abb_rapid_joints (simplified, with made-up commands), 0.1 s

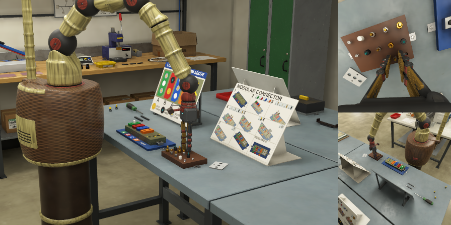R joints 65 38 37 76 0 29 -34, 288 -543 44, -1 1 -100, 50 87 0, 21. Torso joints 413. Base. Camera -1179 -1857 725, 69 67 -26, 70 -72 0
MoveAbsJ [64.6,37.9,37.3,76.2,-0.3,28.8,-34.5], v10, fine, tool0;
g_MoveTo 21.3;
Set_torso [413.2];
Set_base [0.0,0.0,0.0];

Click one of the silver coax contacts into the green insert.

g_MoveTo 0.3;
